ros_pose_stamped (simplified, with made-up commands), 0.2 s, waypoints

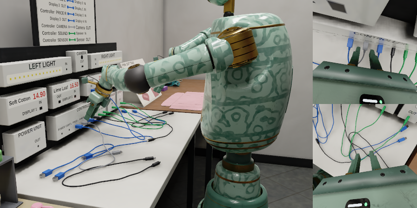R 368 -343 157, 45 26 -85, 51 -86 1, 28. L 619 -29 94, 50 -9 -86, -18 -98 0, 28. Base. Camera 198 1179 425, 11 -97 -22, -99 -11 0
right_pose: {position: {x: 0.3675, y: -0.3433, z: 0.1568}, orientation: {x: -0.928, y: -0.256, z: -0.263, w: 0.069}}
right_gripper: {position: 0.0278}
left_pose: {position: {x: 0.6194, y: -0.0286, z: 0.0938}, orientation: {x: 0.961, y: -0.087, z: 0.261, w: 0.024}}
left_gripper: {position: 0.0278}
base: {forward: 0.0000, left: 0.0000, turn_left: 0.000}

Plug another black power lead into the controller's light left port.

right_pose: {position: {x: 0.3674, y: -0.3432, z: 0.1568}, orientation: {x: -0.928, y: -0.256, z: -0.262, w: 0.069}}
left_pose: {position: {x: 0.5889, y: 0.0005, z: 0.1184}, orientation: {x: 0.959, y: -0.111, z: 0.260, w: 0.029}}
base: {forward: 0.0001, left: -0.0001, turn_left: 0.000}
